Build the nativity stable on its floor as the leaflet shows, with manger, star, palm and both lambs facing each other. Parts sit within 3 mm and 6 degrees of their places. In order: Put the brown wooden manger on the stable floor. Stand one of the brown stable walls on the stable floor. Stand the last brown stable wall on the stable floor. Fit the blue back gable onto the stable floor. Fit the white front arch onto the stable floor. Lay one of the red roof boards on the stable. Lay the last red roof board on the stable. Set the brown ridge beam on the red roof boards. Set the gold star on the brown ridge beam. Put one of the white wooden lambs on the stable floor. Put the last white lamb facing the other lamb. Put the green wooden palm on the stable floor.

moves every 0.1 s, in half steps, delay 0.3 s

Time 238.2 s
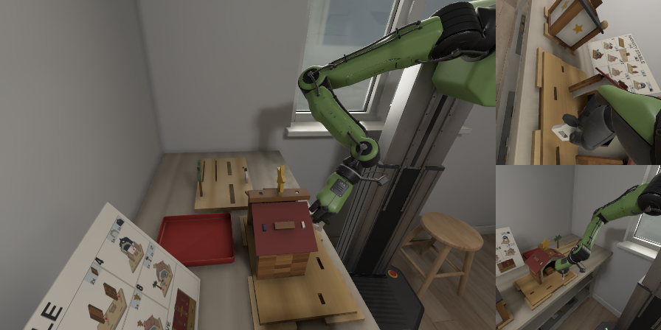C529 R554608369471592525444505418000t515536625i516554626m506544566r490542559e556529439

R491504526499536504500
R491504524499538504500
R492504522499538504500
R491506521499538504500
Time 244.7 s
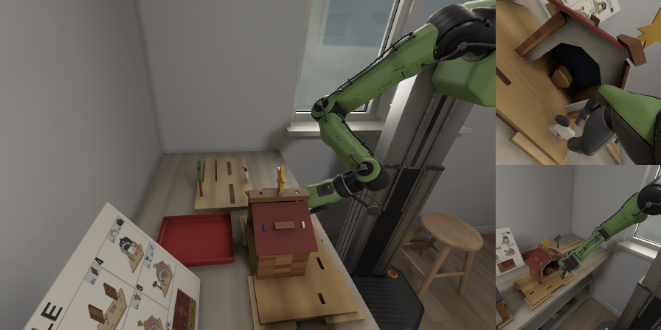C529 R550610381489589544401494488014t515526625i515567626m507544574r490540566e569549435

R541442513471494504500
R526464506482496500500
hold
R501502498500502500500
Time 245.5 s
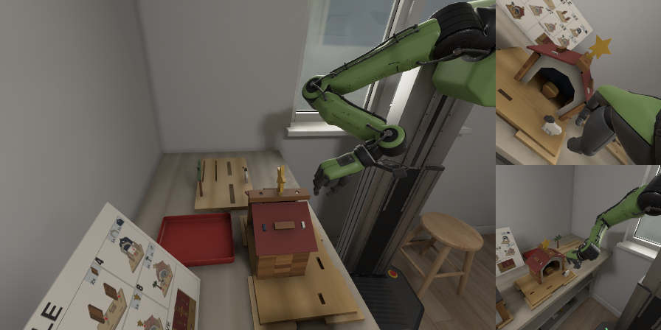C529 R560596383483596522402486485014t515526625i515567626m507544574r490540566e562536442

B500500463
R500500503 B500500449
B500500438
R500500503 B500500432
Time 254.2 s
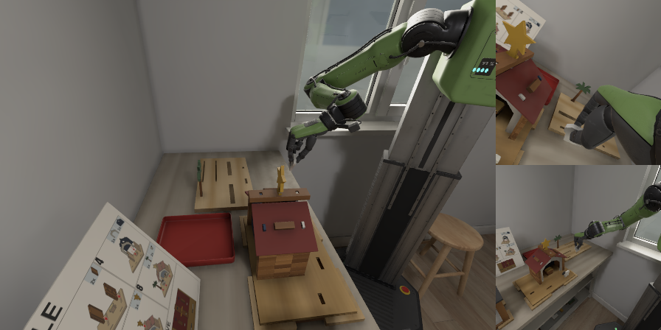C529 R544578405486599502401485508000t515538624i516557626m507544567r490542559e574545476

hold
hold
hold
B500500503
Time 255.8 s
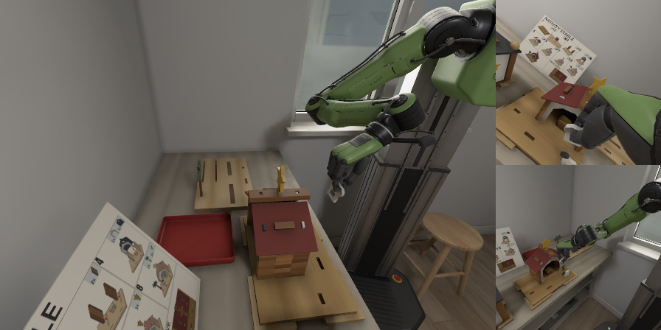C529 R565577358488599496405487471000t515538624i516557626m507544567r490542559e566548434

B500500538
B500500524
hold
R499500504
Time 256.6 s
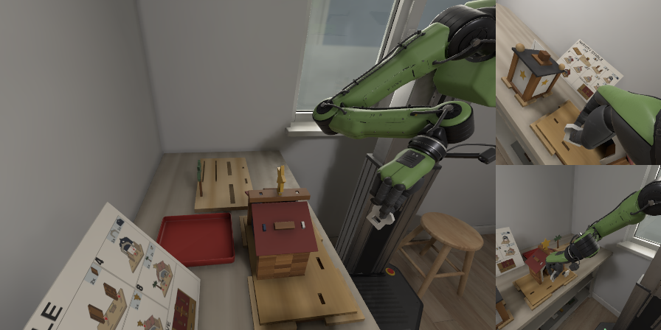C529 R578577342489599494411487456000t515538624i516557626m507544567r490542559e566548417

R500504500
R500518500e500518500
R500532500e501534498
R502536501e500542497
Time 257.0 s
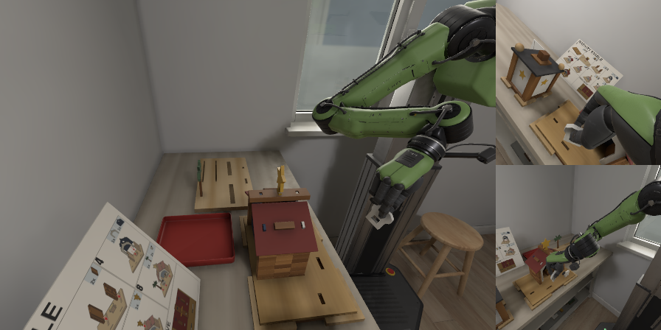C529 R578577342489599494411487456000t515538624i516557626m507544567r490542559e566548417

R501526498e501532498
R501512498e501516498
hold
hold
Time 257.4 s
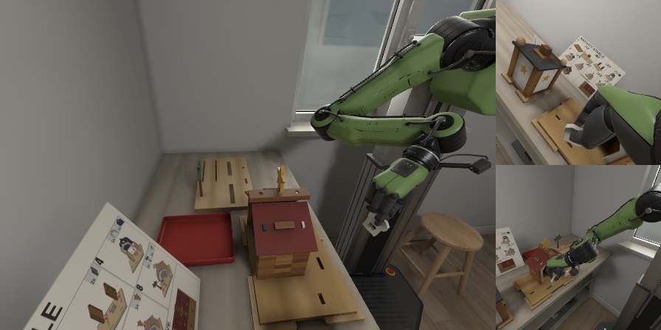C529 R578584342489599494411487456000t515538624i516557626m507544567r490542559e566555417

hold
hold
R494504508494512498500
R489506514487526494500
R489506514482530493500
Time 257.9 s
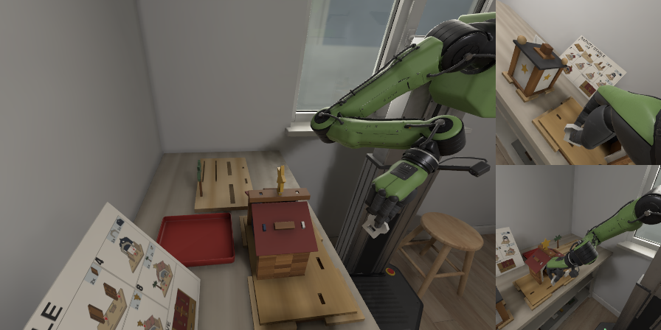C529 R578584342489599494411487456000t515538624i516557626m507544567r490542559e566555417

R491504511482530493500
R489506514484528495500
R483510517483526496500
R473510524482520500500
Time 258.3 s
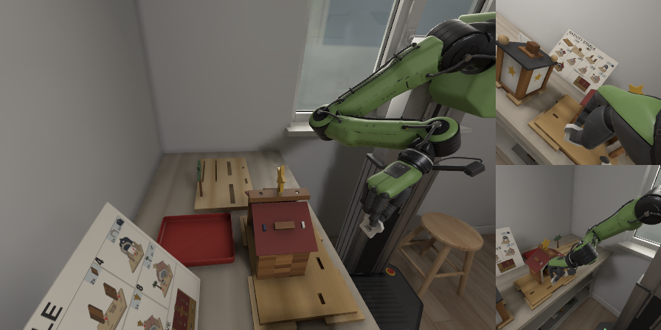C529 R576585344491599486405488473000t515538624i516557626m507544567r490542559e565553419

R466512526482512503500
R466516519483504502500
R467526509484500497500
R460550498491500495500
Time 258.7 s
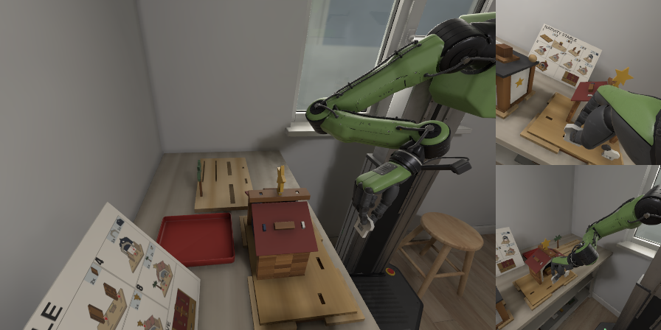C529 R571587348489596475401487491000t515538624i516557626m507544567r490542559e558543424

R452572492502500494500
R455582489509500495500
R460578488511500496500
R471560492508500496500
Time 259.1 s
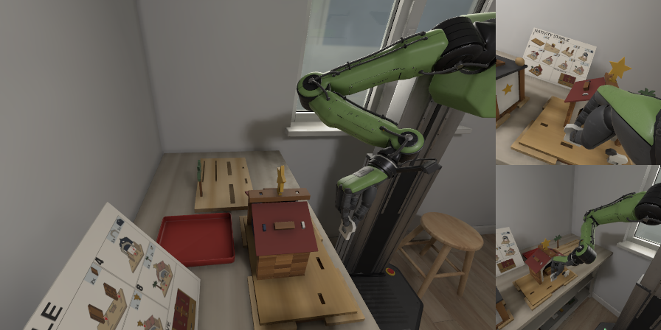C529 R563596349491594467401488493000t515538624i516557626m507544567r490542559e553533425

R481542492507500498500
R491522495
hold
hold
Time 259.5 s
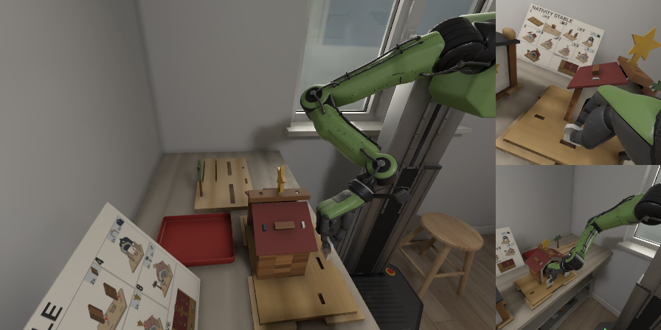C529 R555611347494596473401492492000t515538624i516557626m507544567r490542559e559543427

R498502496504500501500
R498508490510500503500
R502508488513502503500
R505508491514500501500
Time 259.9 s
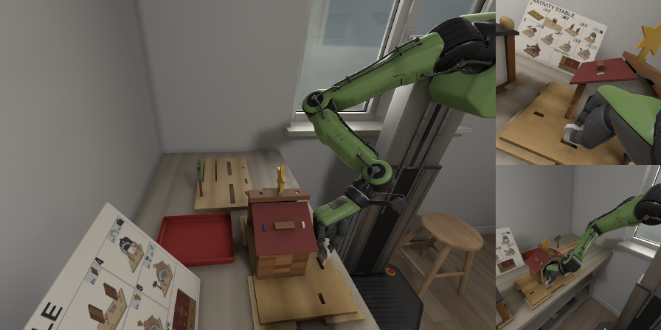C529 R554612346494597475401492492000t515538624i516557626m507544567r490542559e560545427

R502508494
R500506497503500500500
R500504500
R500504500
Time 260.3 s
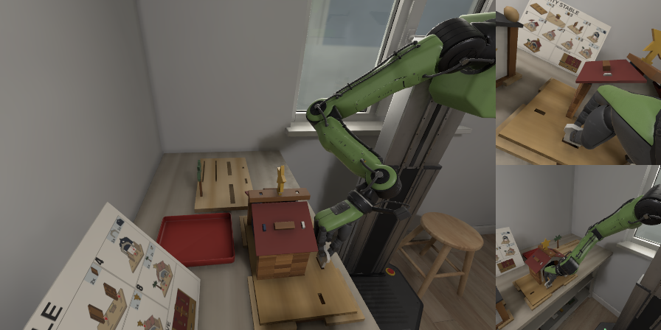C529 R554615345493598484401491492000t515538624i516557626m507544567r490542559e565552424

R500504497500500500500
hold
R500502500496500499500
R499502504491500498500
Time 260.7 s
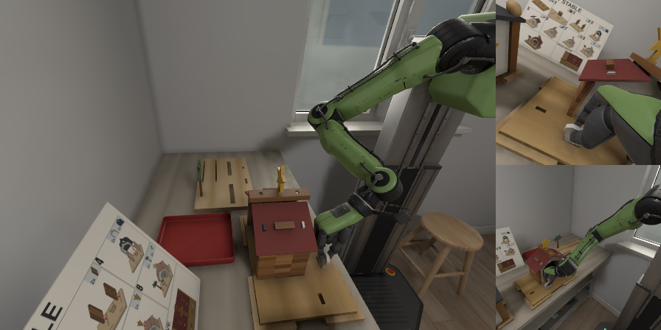C529 R554616344493599485401492492000t515538624i516557626m507544567r490542559e565553424

R498504506487500497500
R498506509487500494500
hold
hold
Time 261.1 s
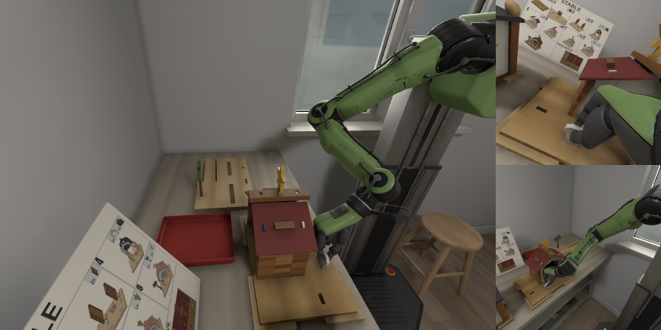C529 R554616344494598481401493492000t515538624i516557626m507544567r490542559e564550426

hold
R500500500500500500500
hold
R502502501
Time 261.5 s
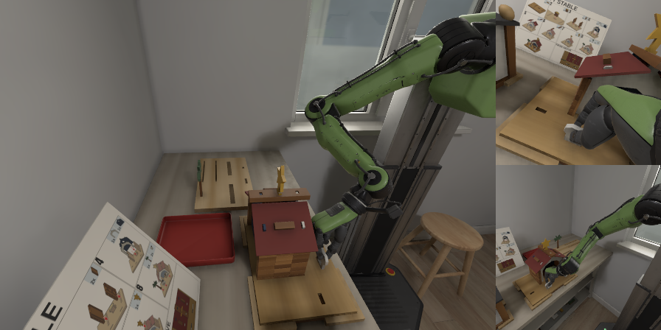C529 R554617345496597476400494492000t515538624i516557626m507544567r490542559e563549427

R502506501498500499500
R502506501497500497500
hold
hold
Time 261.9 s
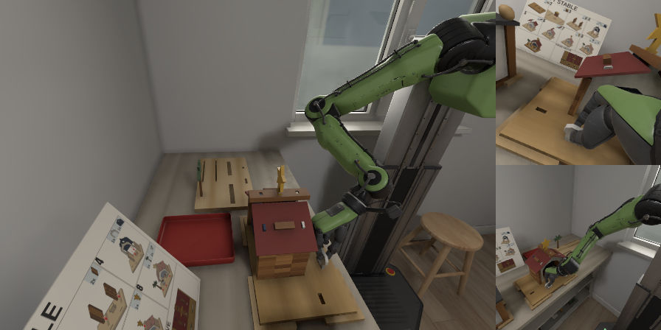C529 R554617345497597476400495492000t515538624i516557626m507544567r490542559e563549427

hold
R501500498
Rt501504499i500495498
Rt500501500i500498500
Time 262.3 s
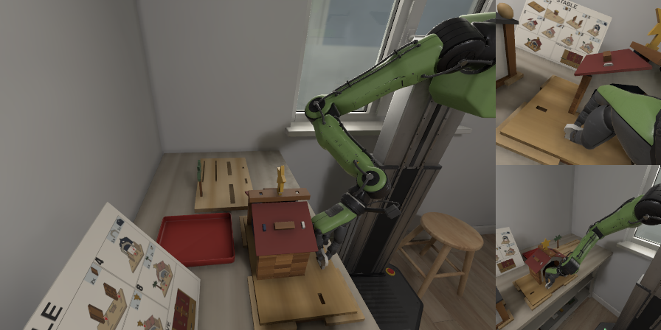C529 R554618345498597475400496492000t515538624i516557626m507544567r490542559e563548428

Rt500499500i500501500
R500500500t500498500i500502500
Rt500497500i500503500
Rt501496500i500504500
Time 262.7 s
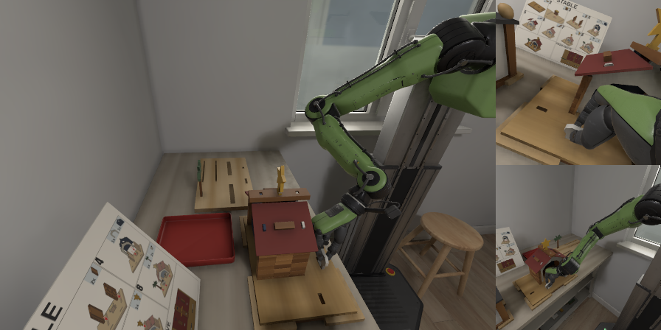C529 R554618345498597475400496492000t515537625i516557626m507544567r490542559e563549428

Rt500494500i499506500m500500502r500499503
Rm500501504r500499505
Rr500499505
Rm500500502
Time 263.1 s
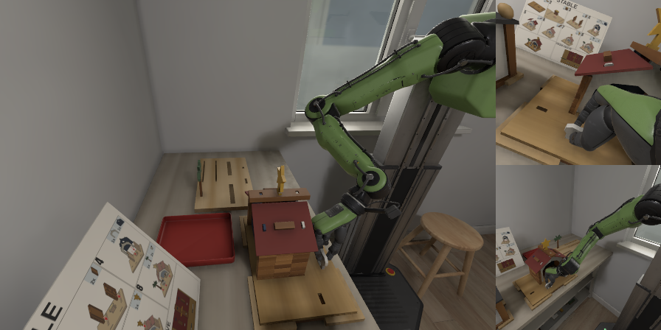C529 R554618345498597475400496492004t515533625i516561626m507544567r490542559e563549428

Rm499500502r500500502
hold
Rm500500502
hold
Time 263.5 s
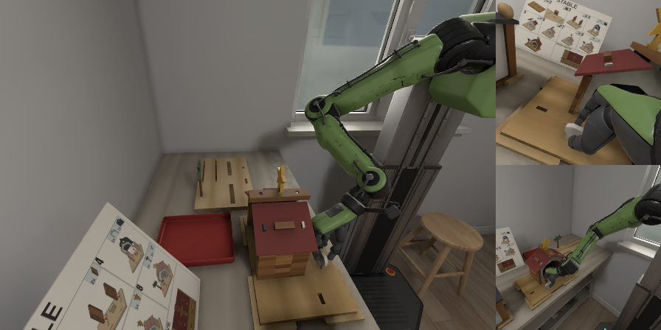C529 R554618345498597475400496492010t515529625i515565626m506544573r490541566e563549428

hold
Rm500499501
hold
R501500498m500500501
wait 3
R500488500499500502500t500497500i500502500
R502476501495500503500
R507464503492500501500t500498500
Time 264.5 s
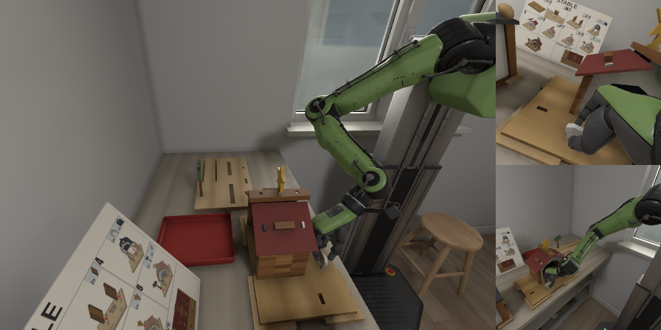C529 R554618345498597475400496492010t515529625i515565626m507544574r490541566e563549428

R515456504490500502500
R530442504490500502500
R546430504490500502500
R555424506495500503500
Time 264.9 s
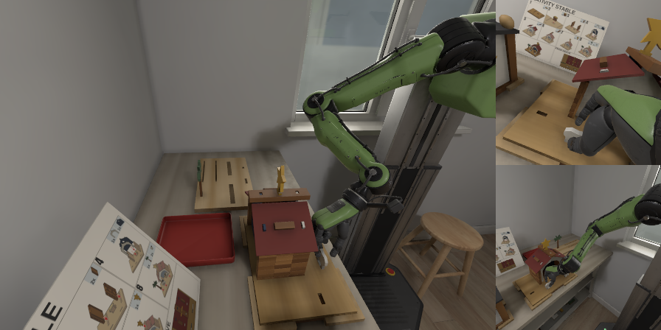C529 R555612345496595470400494493013t515527625i515567626m507544574r490541566e558542427

R555426506496500505500
R551434500503500505500
R543444494511500506500
R537460483515498504500
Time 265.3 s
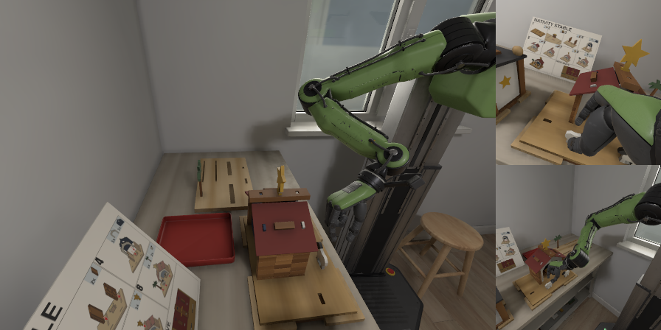C529 R565597346494594465401491493013t515527625i515567626m507544574r490541566e554536425

R529476477516494500500
R517490483
R506498492503498500500
R500500500
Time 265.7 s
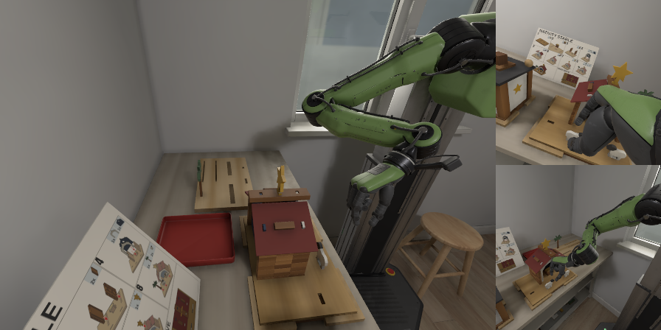C529 R573586345492596472401489491013t515527625i515567626m507544574r490541566e562550421

hold
hold
B500500493
B500500480
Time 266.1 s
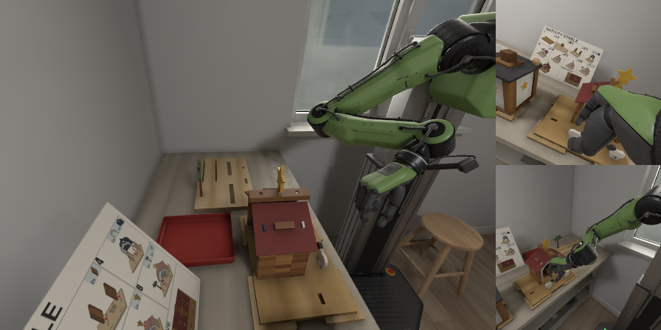C529 R575585343493596475401490489013t515527625i515567626m507544574r490541566e563552420

B500500465
B500500452
B500500441
R500500503 B500500433
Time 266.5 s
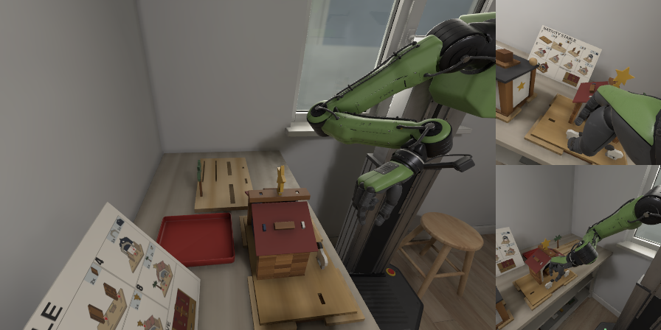C529 R572585347492596475401490493013t515527625i515567626m507544574r490541566e563551426

B500500428
B500500425
B500500426
B500500430
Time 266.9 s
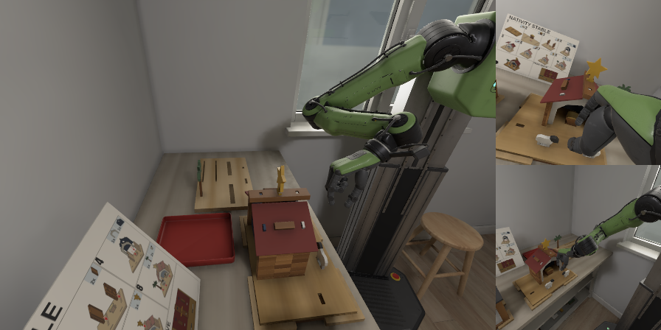C529 R558585366487596477401490511013t515527625i515567626m507544574r490541566e564551447

R500500500 B500500437
B500500445
B500500457
B500500470
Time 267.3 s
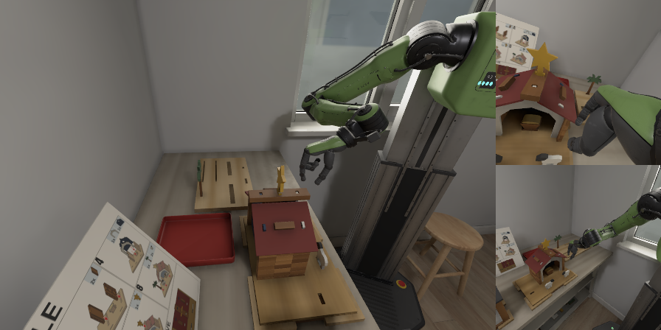C529 R548585392483596480406490532013t515527625i515567626m507544574r490541566e571551469

R500498497 B500500485
hold
hold
R500500497
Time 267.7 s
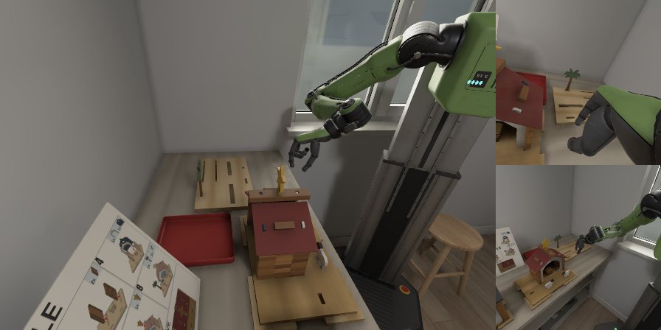C529 R544585407480596482410490543013t515527625i515567626m507544574r490541566e575551478

hold
hold
R493500499500498503500
R460506496500490510500
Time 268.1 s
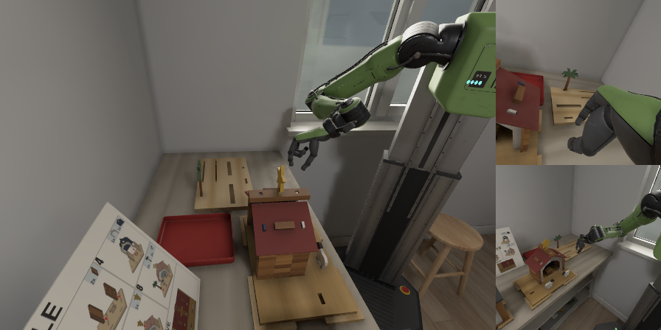C529 R544585406480596482410490543013t515527625i515567626m507544574r490541566e575552478

R424512492499480517500
R401512492502472520500
R394508494502470520500
R393506495500472516500
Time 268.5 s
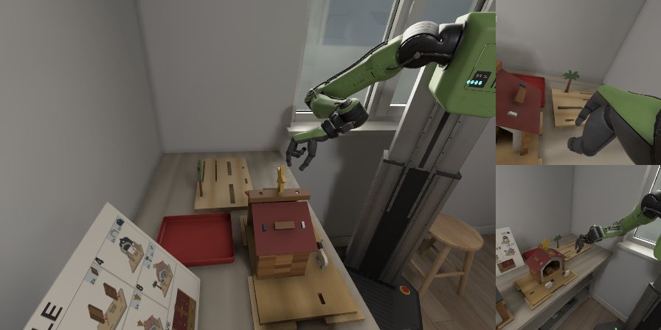C529 R538586406477595481409485538013t515527625i515567626m507544574r490541566e570544480

R394502497500472513500
R394500497498476509500
R393500498495480503500
R396498501493482499500
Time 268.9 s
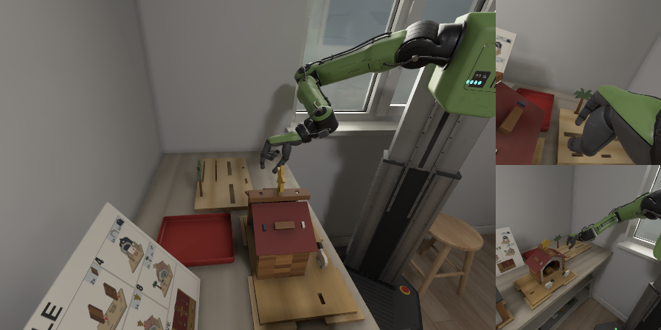C529 R515588404469592476406473518013t515527625i515567626m507544574r490541566e557521480

R403494506493484497500
R409492511491488492500
R416486514490488490500
R422478517489488488500
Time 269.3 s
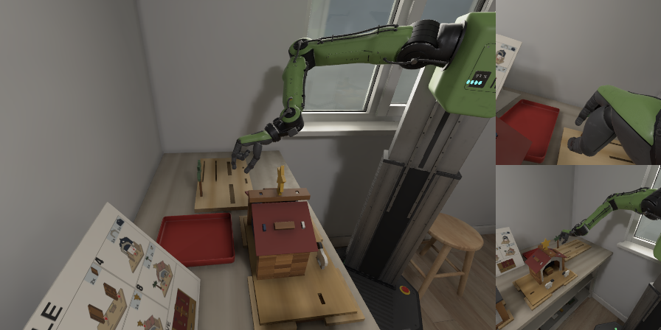C529 R493588404472591468404472505013t515527625i515567626m507544574r490541566e549506472

R430474520489490488500
R436468525490490487500
R443462529491490485500
R452456531491490485500
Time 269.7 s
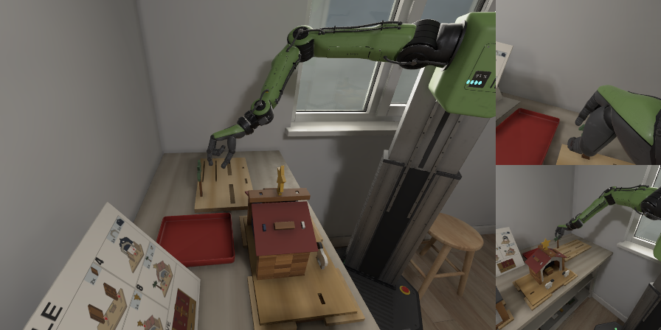C529 R475585407482590459402480498013t515527625i515567626m507544574r490541566e546500467

R461452533490492484500
R468446536490492484500
R475444537493490484500
R484448533494492485500
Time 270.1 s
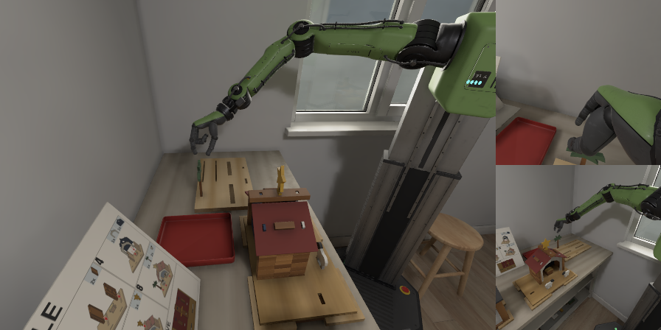C529 R464576413495588452401490492013t515527625i515567626m507544574r490541566e545496464

R493458525496494489500
R497476513497496495500
hold
hold
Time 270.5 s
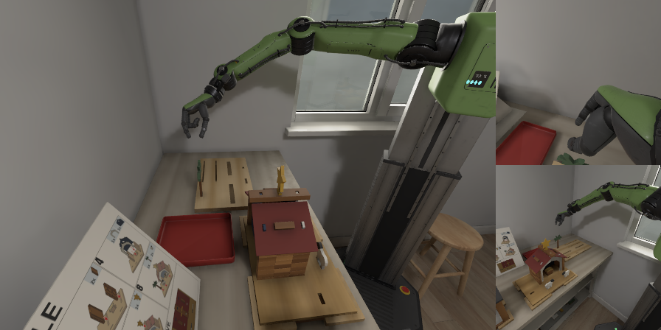C529 R459565420508585447401501486013t515527625i515567626m507544574r490541566e544495462

hold
hold
hold
R500508500e500508500
R500524500e500524500
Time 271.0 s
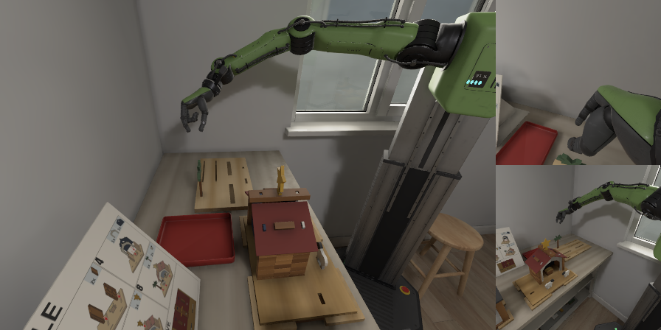C529 R459563421510584447401502485013t515527625i515567626m507544574r490541566e545495462

R500540500e500538500
R500550500e500544500
R500556500e502548501
R500554500e502546501
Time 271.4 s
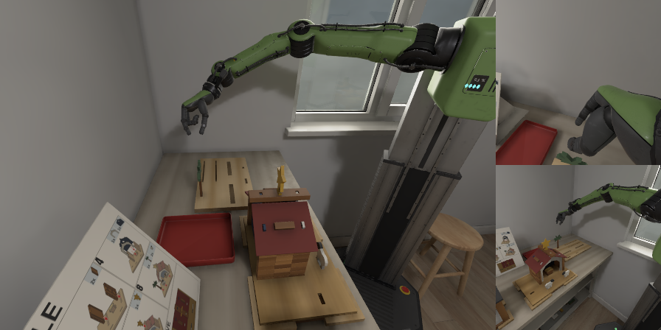C529 R459568421510584447401502485013t515527625i515567626m507544574r490541566e545500462

R498548499e500544500
R498544499e498542499
R498538499e500542497
R497526500e498534496
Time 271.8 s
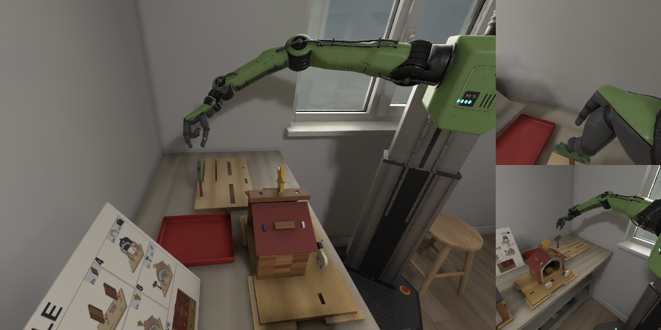C529 R460579421509584447401502486013t515527625i515567626m507544574r490541566e545510463

hold
hold
hold
hold
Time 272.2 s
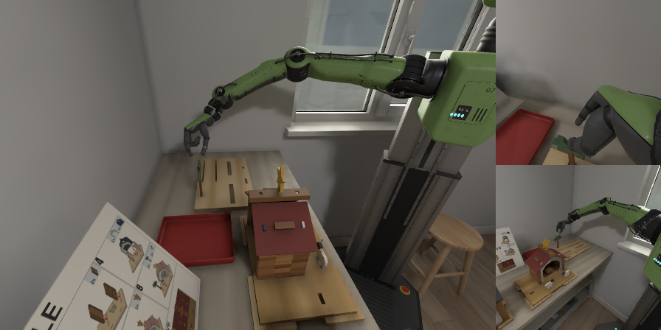C529 R459585421510584447401502485013t515527625i515567626m507544574r490541566e544517462

hold
R503522500506502502500
R507542498513502506500
R508542499515502504500
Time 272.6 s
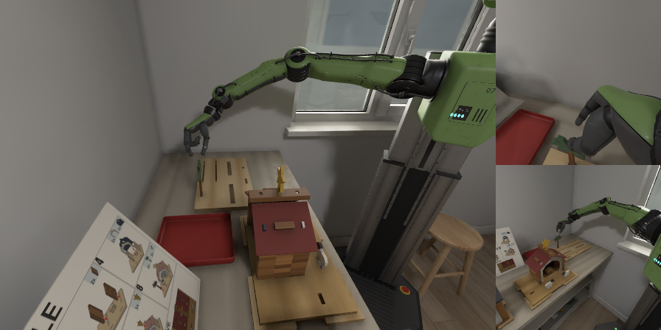C529 R459585421510584447401502485013t515527625i515567626m507544574r490541566e545517462

R506530499512502504500
R504522498510502503500
R504516498
R504510498504500501500
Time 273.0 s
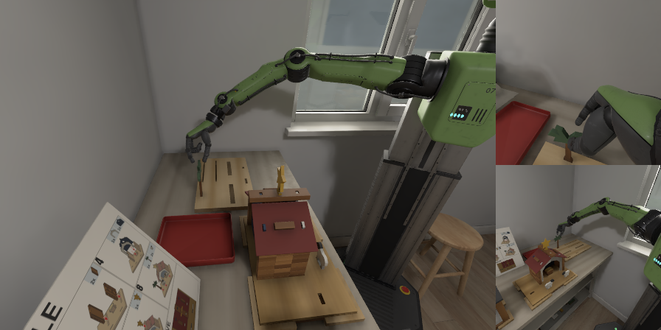C529 R460593422507589454401500487013t515527625i515567626m507544574r490541566e544517461

hold
hold
R500498500
Rt500505500i500493500
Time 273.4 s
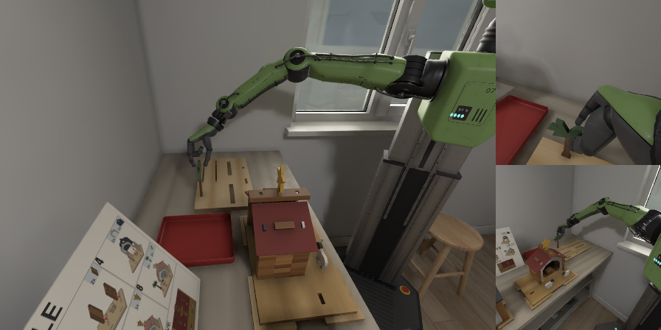C529 R461595421506590458401500487013t515527625i515567626m507544574r490541566e544517460

Rt500506500
Rt500506500i501492500
Rt500505500i501492500
Rt500505500i501492500
Rt500505500i501493499
Rt500502499i501494498
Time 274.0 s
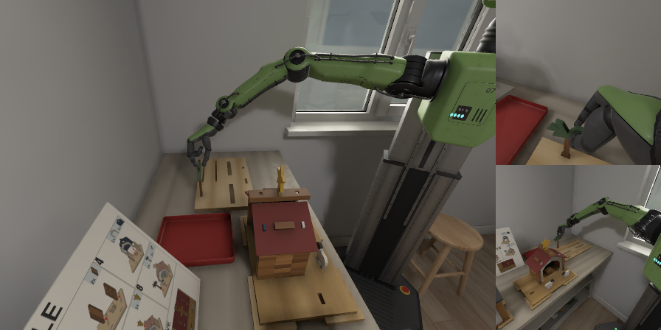C529 R461595421506590458401500487003t515533625i516559626m507544574r490541566e544517460

Rt501508497i501492497m500500498r500500499
Ri501491497m500500497r500500497
Rt501509497m500500497
Rt501508498m500500497r500500497
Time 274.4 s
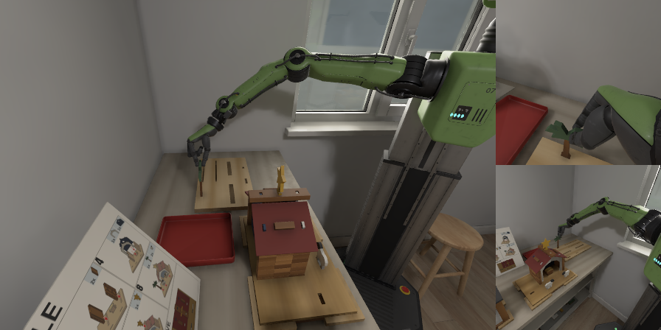C529 R461595421506590458401500487000t515534625i516554626m507544574r490541566e544517460

Rm500500497r500500497
hold
Rm500500497r500500497
hold
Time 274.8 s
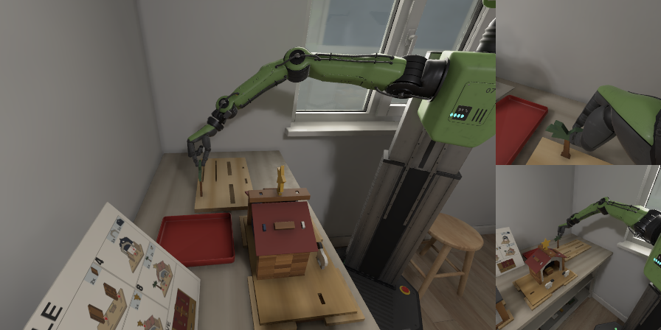C529 R461595421506590458401500487000t515535624i516554626m507544570r490541562e544517460

hold
R500496500m500500498r500501499
R500482500e500484500
R500466500e500466500
R502452501e500458500
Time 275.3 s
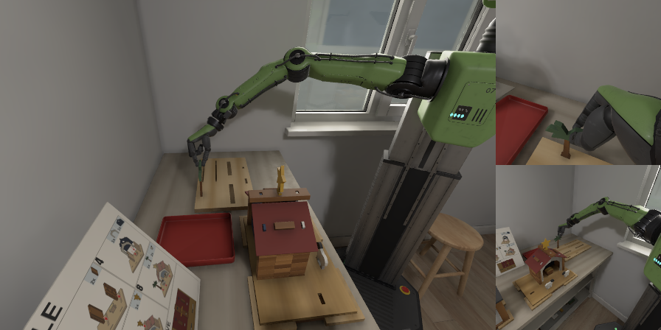C529 R461595422506590457401500487000t515535625i516554626m507544566r490541559e544517460

R504444501e500456500
R503444500e500454500
R503452500e500456500
R503454500e500456500
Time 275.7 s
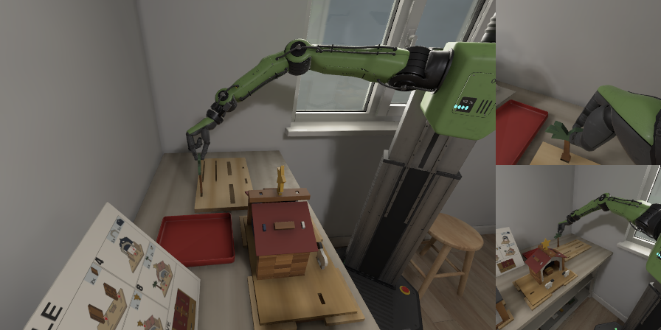C529 R460586422506590457401500486000t515535625i516554626m507544565r490542558e544508460

R506462499e500458503
R506476499e500468503
hold
hold
